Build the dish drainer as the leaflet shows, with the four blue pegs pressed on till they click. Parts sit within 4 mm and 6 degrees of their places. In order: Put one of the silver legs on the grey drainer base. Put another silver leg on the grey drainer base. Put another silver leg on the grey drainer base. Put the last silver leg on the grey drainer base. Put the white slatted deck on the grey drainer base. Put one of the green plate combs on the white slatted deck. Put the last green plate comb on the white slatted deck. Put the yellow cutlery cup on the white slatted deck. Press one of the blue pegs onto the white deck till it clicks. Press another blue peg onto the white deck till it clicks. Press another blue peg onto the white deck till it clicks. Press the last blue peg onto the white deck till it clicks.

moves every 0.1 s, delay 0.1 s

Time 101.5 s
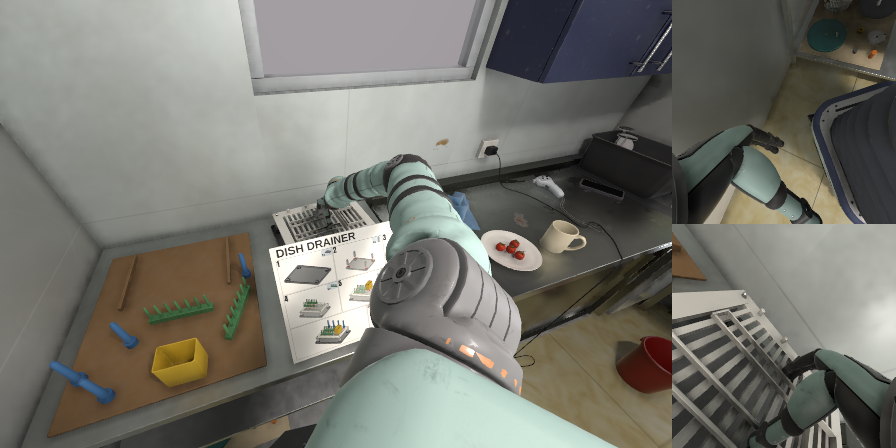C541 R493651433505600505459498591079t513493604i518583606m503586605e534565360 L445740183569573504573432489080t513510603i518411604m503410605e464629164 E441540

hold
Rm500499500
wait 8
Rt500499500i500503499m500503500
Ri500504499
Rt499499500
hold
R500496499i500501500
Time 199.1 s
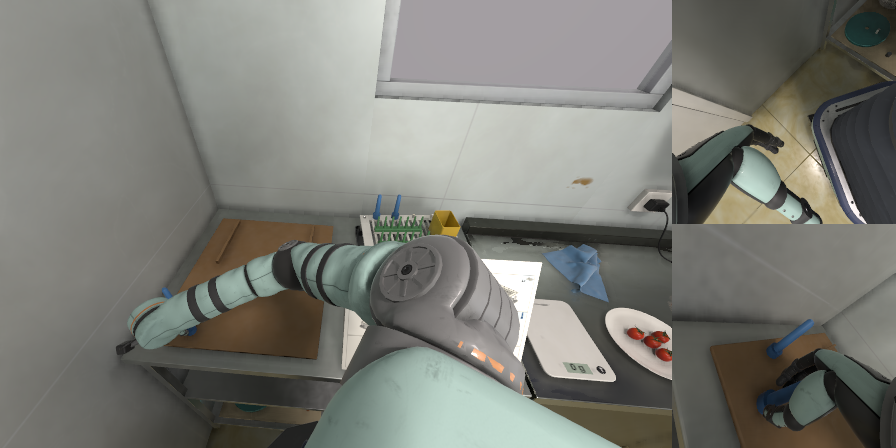C541 R406664338500600500467500594026t513521604i518559605m504560605e483597333 L445740184569572504572432489080t513510603i518411604m503410605e464629165 E442541

Rt500501500i500497500m500497500
Rt500503500i500496500m500495500
Ri500495500m500495500
Rt500503500i500495500m500495500
Rt500503500i500495500m500495500
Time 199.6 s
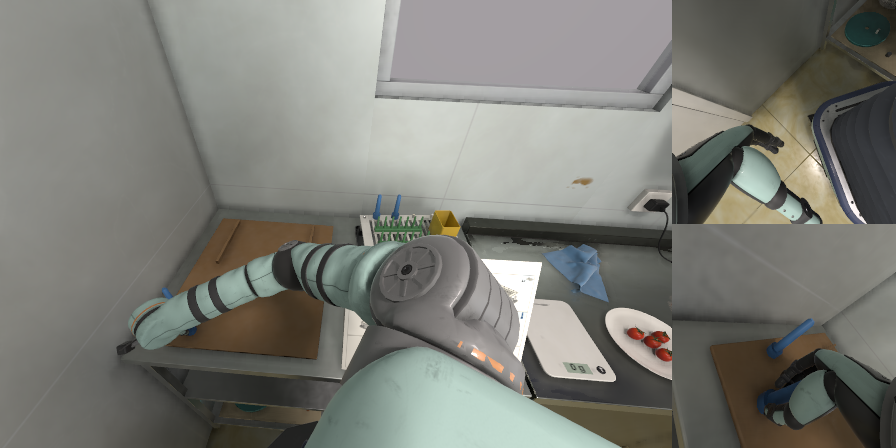C541 R406664338500600500467500594019t513523604i518555605m504555605e484597333 L445740184569572504572432489080t513510603i518411604m503410605e464629165 E442541

Rt500503500i500495500m500495500
Rt500503500i500495500m500495500
Rt500503500i500495500m500495500
Rt499499500i500494500m500500499
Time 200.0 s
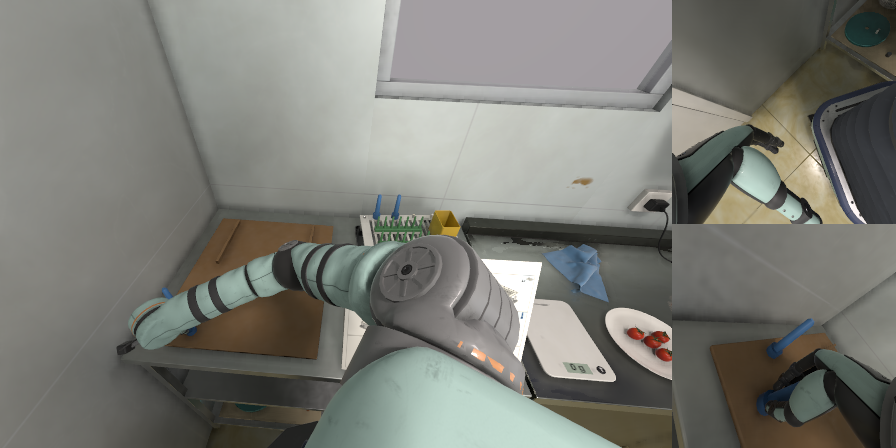C541 R406664338500600500467500594011t513525604i518549606m504550606e484597333 L445740184569572504572432489080t513510603i518411604m503410605e464629165 E442541

Rt500502499i500498499m500498499
Rt500508498i500496498m500497498
Rt501512497i500496498m500496499
hold
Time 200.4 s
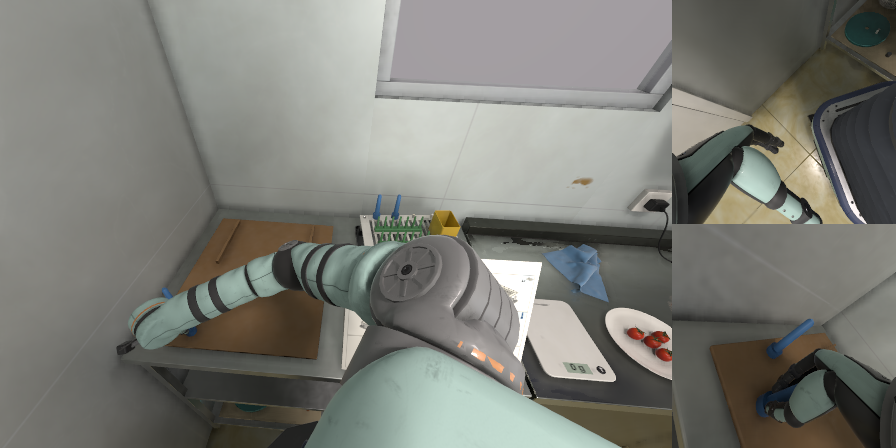C541 R406664338500600500467500594010t513526604i518547605m504549605e484597333 L445740184569572504572432489080t513510603i518411604m503410605e464629165 E442541

Ri499495498
Rt500509498m500495498
hold
hold
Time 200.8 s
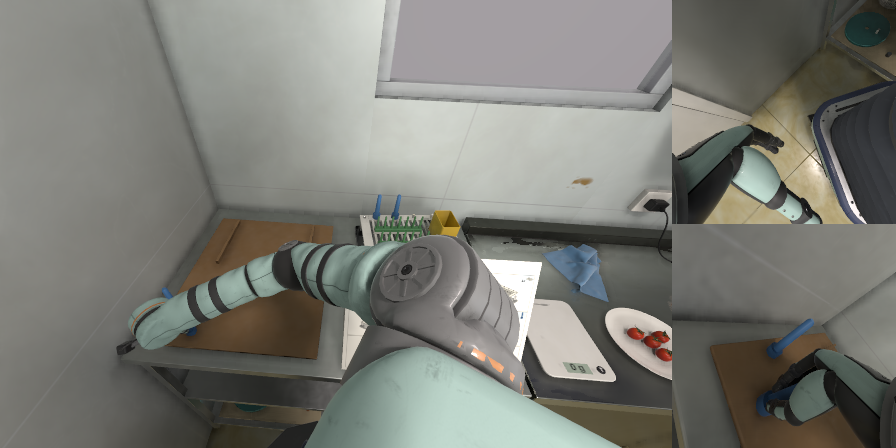C541 R406664338500600500467500594009t513527604i517547605m503549606e484597333 L445740184569572504572432489080t513510603i518411604m503410605e464629165 E442541

hold
hold
R502499500
hold
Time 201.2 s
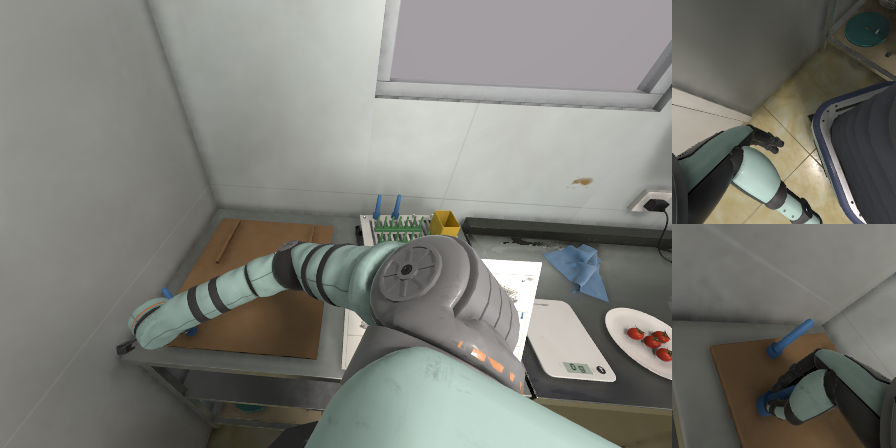C541 R406664338500600500467500594009t513527605i517547605m503549605e484597333 L445740184569572504572432489080t513510603i518411604m503410605e464629165 E442541

hold
hold
R501487501
R502474501
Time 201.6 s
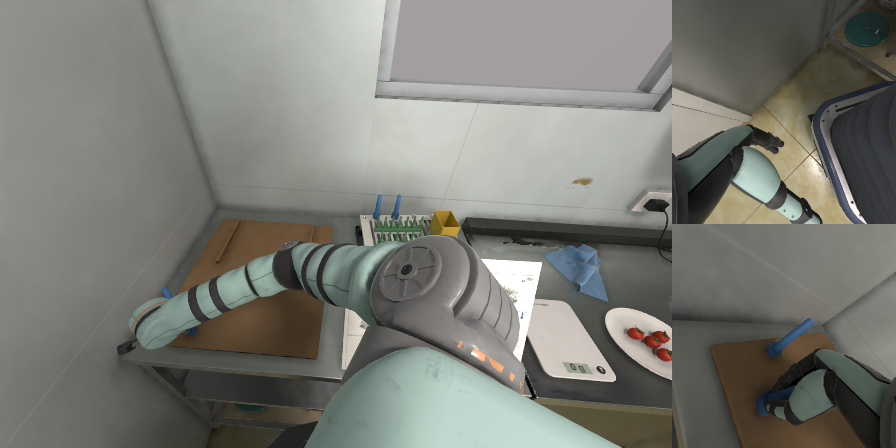C541 R407664338500600500467500594009t513527605i517547605m503549606e484597333 L445740184569572504572432489080t513510603i518411604m503410605e464629165 E442541

R503462500
R504453502500501500500t500511496i500494498e504484516
R507449504t501513496i500493498m501494498e505481518
R511447507500502499500i500493497m501494497
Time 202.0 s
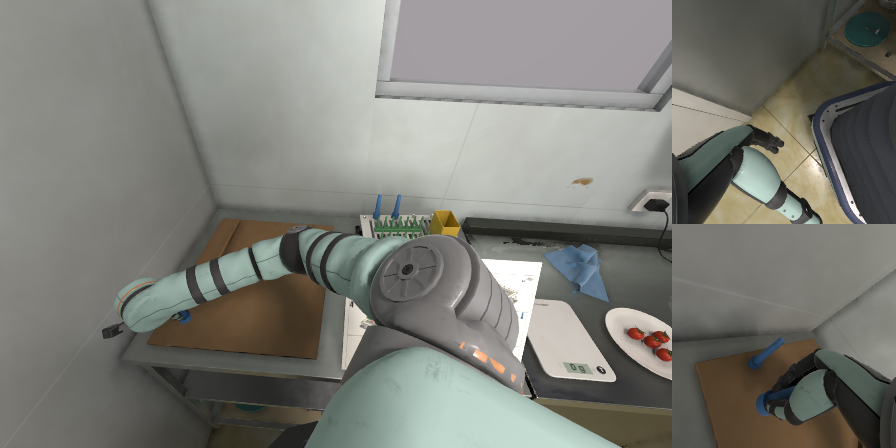C541 R408646339499600500468500595008t513527604i517547605m503549606e486593339 L445740184569572504572432489080t513510603i518411604m503410605e464629165 E442541

R517449510500503499500
R522452513500503499500t500513496m500494497
R528457517500504499500
R534462520500505499500
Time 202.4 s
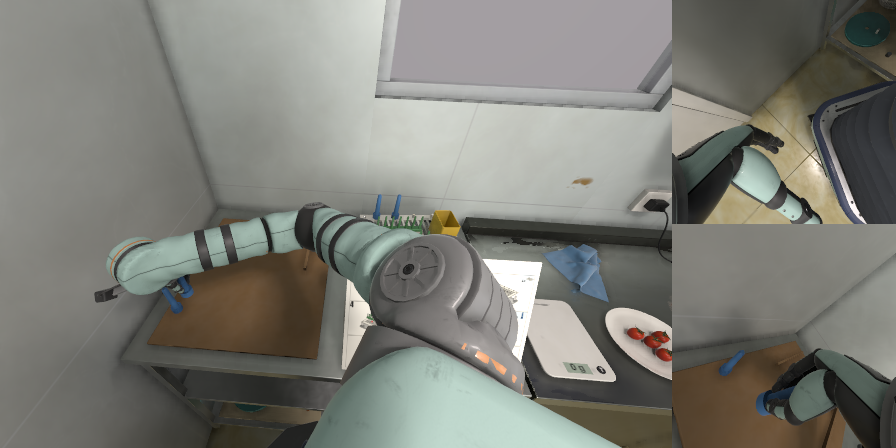C541 R418623345500600500472500596008t513527604i518547605m504549605e495583349 L445740184569572504572432489080t513510603i518411604m503410605e464629165 E442541

R538469523500505499500
R542475525500506499500
R544482526500506499500
R545487527500506499500
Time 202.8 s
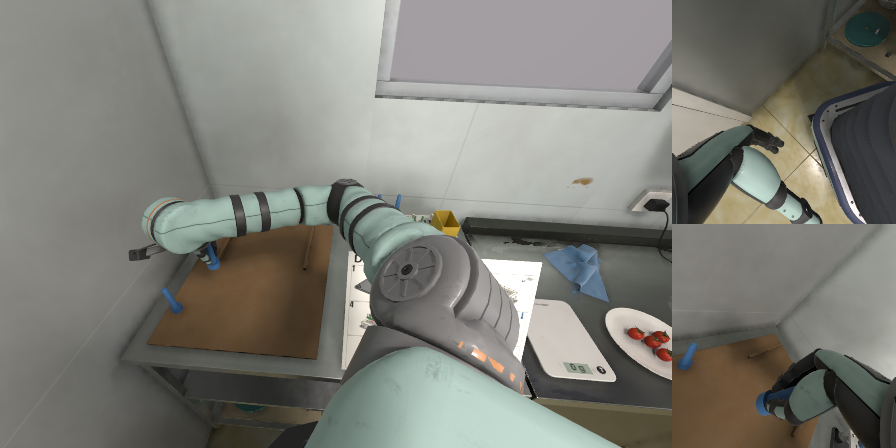C541 R433613354500600500479500598008t513527604i518547605m504549605e506577355 L445740184569572504572432489080t513510603i518411604m503410605e464629165 E442541

R546492527500506499500
R547495527500505499500
R547497528500505499500
R547498528500506499500
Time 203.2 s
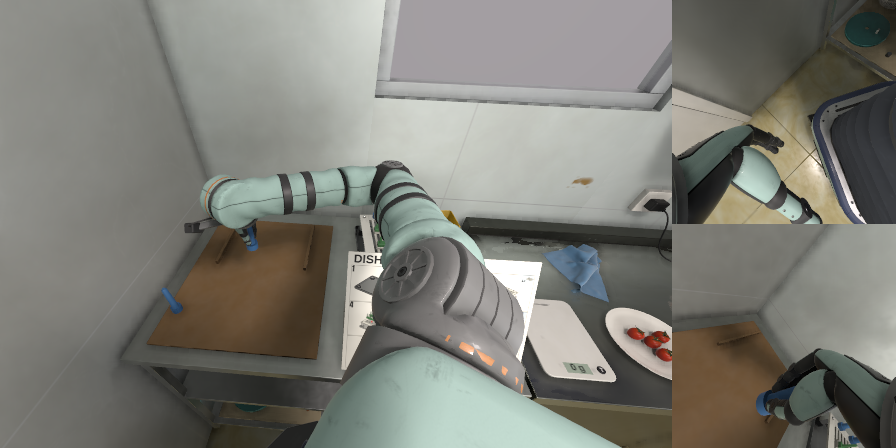C541 R453611366500600500487500599008t513527604i518547605m504549605e526570359 L444740184569572504572432489080t513510603i518411604m503410605e464629165 E442541

R547498527500506499500
R546498527500505500500
R546498527500505500500
R546498527500505499500
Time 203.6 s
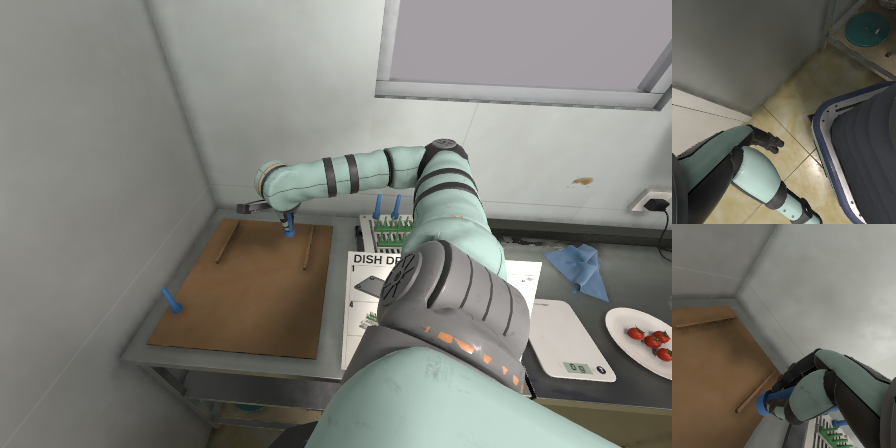C541 R476611380500600500496500600008t513527604i518547605m504549605e551554356 L444740184569573504572432489080t513510603i518411604m503410605e463629165 E442541

R545498527500506499500
R545498527501506500500
R545498526501505500500
R545497526500505499500
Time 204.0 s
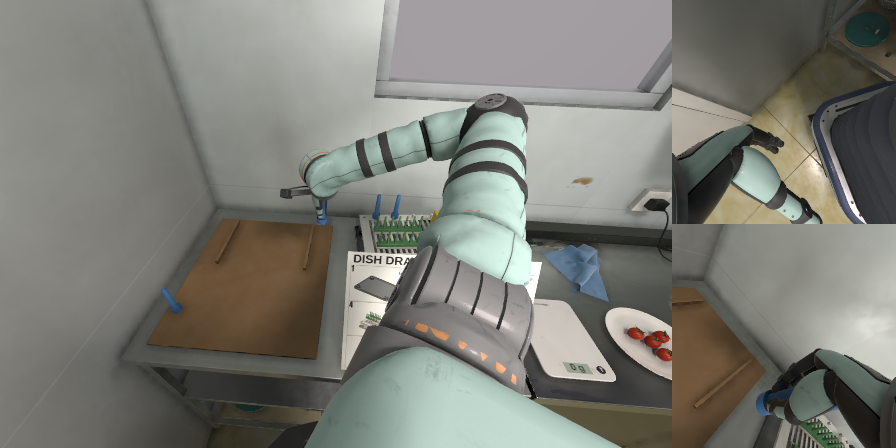C541 R494611391500600500503500600008t513527604i518547605m504549605e558538351 L444740184569573504572432489080t513510603i518411604m503410605e463629165 E442541

R545497527500505499500
R545498527500505500500
R545498527500506500500i499495498m500493497
R546498527500506500500
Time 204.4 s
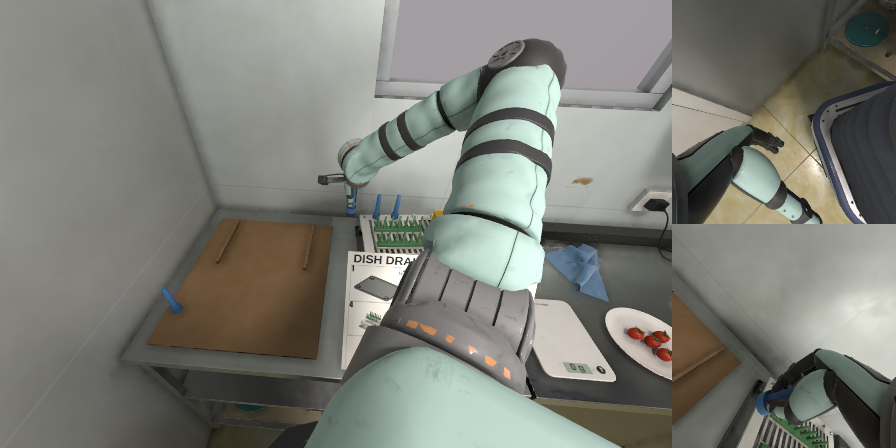C541 R517611405501600500512500599008t513527604i518547605m503549605e557519344 L444740184569573504572432489080t513510603i518411604m503410605e463629165 E442541

R546498527500505500500
R545498526501505499500
R545498526501506499500
R545498527500506499500
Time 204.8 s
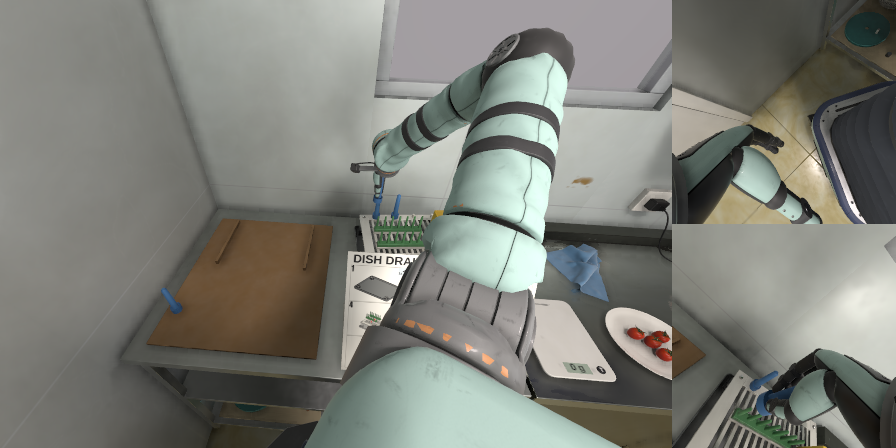C541 R535611416501600500519500598008t513527604i517547605m503549605e556518343 L444740184569573504572432489080t513510603i518411604m503410605e463629165 E442541

R545499527501505500500
R544502526501505500500
R543507526501505499500
R542515525500504499500
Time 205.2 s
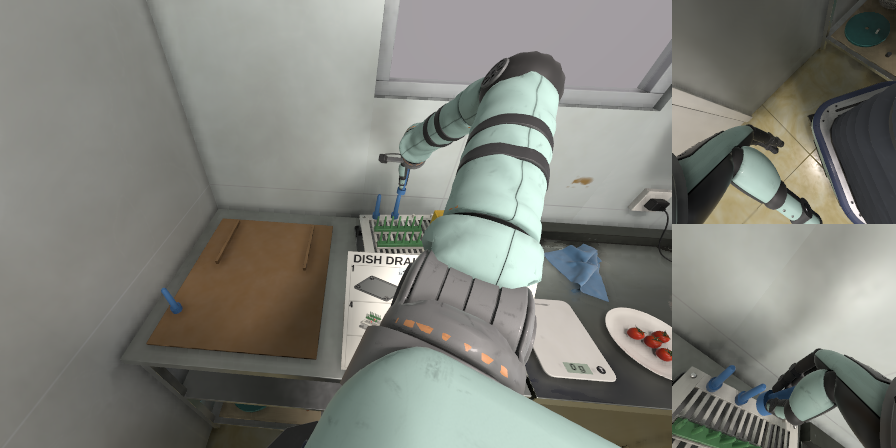C541 R557612429501600500527500596008t513527604i517547605m503549605e560527346 L444740184569573504572432489080t513510603i518411604m503410605e463629165 E442541

R537527521500504499500
R529536518
R519542512501502500500
R511543506
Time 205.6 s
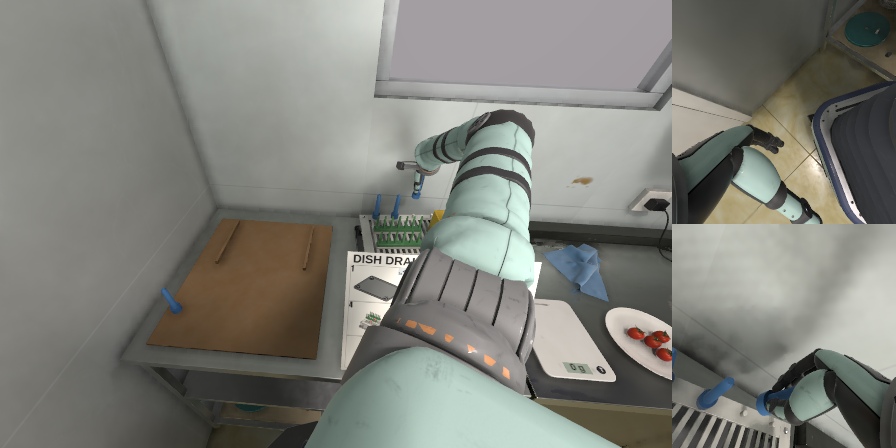C541 R570625437501600500531500595008t514527604i517547605m503549605e562542350 L444740183569573504572432489080t513510603i518411604m503410605e463629165 E442541

R505535502
R501525499
R498513498
R498504499t499513495
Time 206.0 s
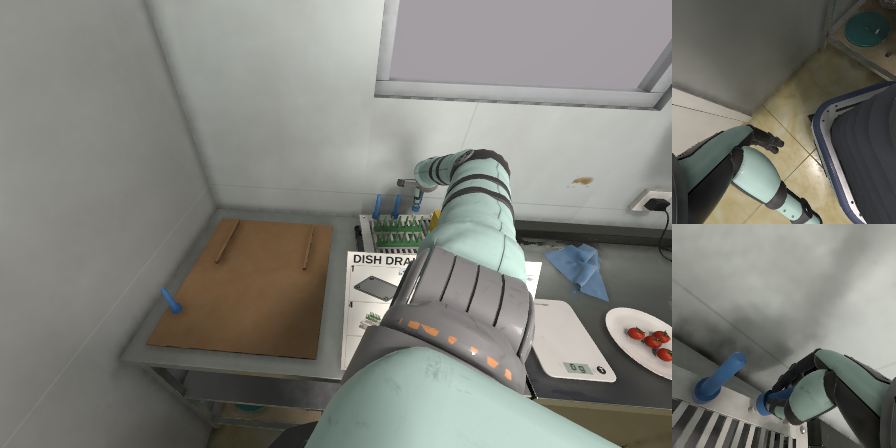C541 R573639438501600500532500595008t514527604i517547605m503549605e561560351 L444740183569573504572432489080t513510603i518411604m503410605e463629165 E442541

hold
hold
hold
hold
R498498498
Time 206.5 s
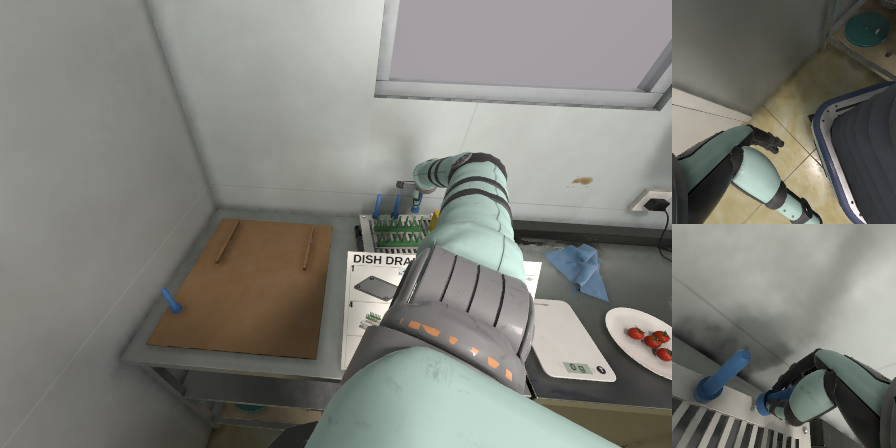C541 R573639438501600500532499595008t513527604i517547605m503549605e561560351 L444740183569573504572432489080t513510603i518411604m503410605e463629165 E442541

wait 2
R499498499
hold
R499498499
R499499499
R499501499499500499500t498512496m501493496
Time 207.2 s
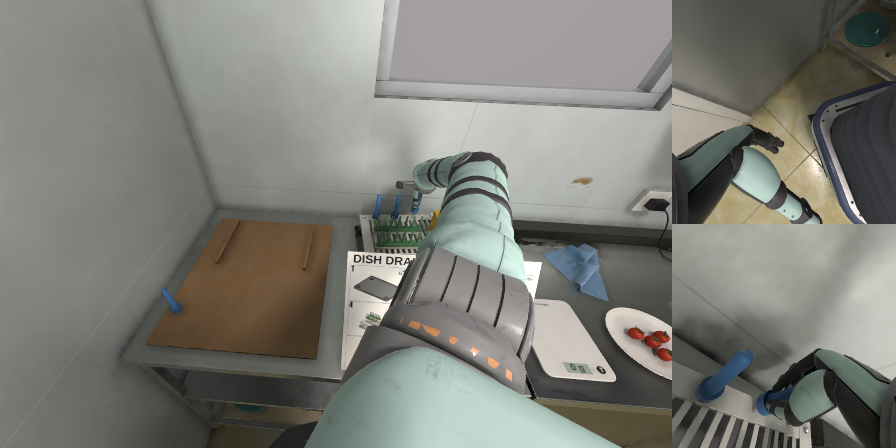C541 R572639438501600500532499595008t513527604i517547605m503549605e561560351 L444740184569573504572432489080t513510603i518411604m503410605e463629165 E442541

R499503499
R499505498
R500505499
R500505499
